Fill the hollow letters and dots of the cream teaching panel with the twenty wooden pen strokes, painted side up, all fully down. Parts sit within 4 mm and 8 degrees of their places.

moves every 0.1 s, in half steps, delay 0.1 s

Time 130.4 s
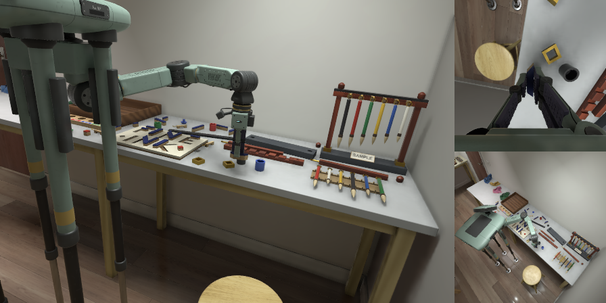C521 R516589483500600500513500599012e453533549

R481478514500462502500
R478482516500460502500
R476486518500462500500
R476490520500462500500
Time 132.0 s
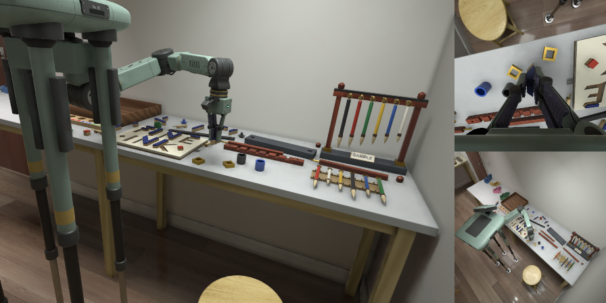C521 R495583500500600500415501553012e434524566

R473500521502462502500
R473500521500462500500e472498519
R473500521500462500500e474520525
R473500521500462500500e477520524
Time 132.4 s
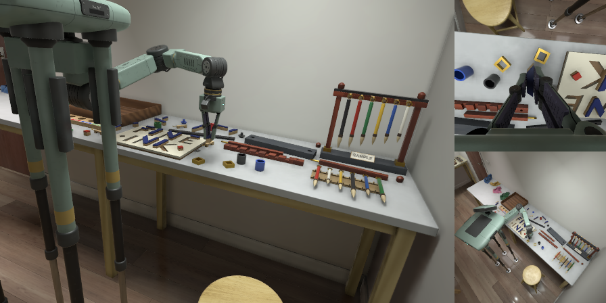C521 R489583504500600500404500527012e427522570

R473500521500460500500
R473500521500460500500
R473500521500460502500
R473500521500462502500
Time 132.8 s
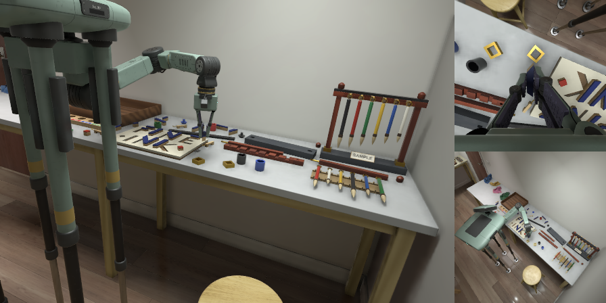C521 R483583508500600500400500499012e421524574

R473500521500462500500
R473500521500462500500e467498514
R473500521500462500500e474520519
R473500521500462500500e474522519
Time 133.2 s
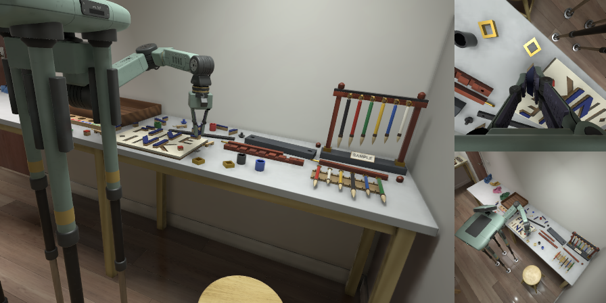C521 R478583513500600500404500471012e414522577

R475500522500462500500
R473500521500460502500
R473500521500460502500
R473500521500462500500
